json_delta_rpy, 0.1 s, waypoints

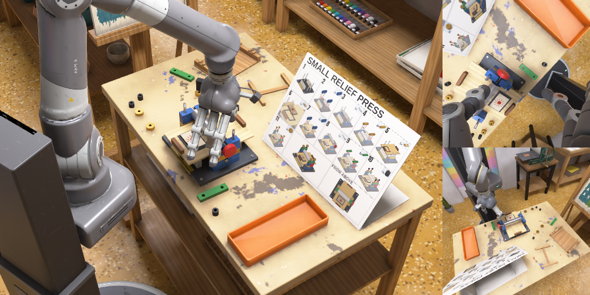R 414 -158 203, 1 -2 -100, -98 -21 -1, 99, tips 0 -62 176, 30 124 157, 0 60 178, -30 125 156. Base. Camera -530 -834 1305, 57 41 -71, 58 -81 0

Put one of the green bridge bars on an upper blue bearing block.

{"arm": {"position": {"x": -20.9, "y": -8.7, "z": -15.1}, "rotation": {"roll": 0.3, "pitch": 0.4, "yaw": -21.0}, "thumb": {"thumb_x": 0.0, "thumb_y": -0.4, "thumb_z": 0.0}, "index": {"index_x": 0.0, "index_y": -1.0, "index_z": 0.8}, "middle": {"middle_x": 0.0, "middle_y": -0.1, "middle_z": 0.0}, "ring": {"ring_x": 0.0, "ring_y": 0.3, "ring_z": -0.3}}, "base": {"forward": 0.7, "left": 0.0, "turn_left": -0.1}}
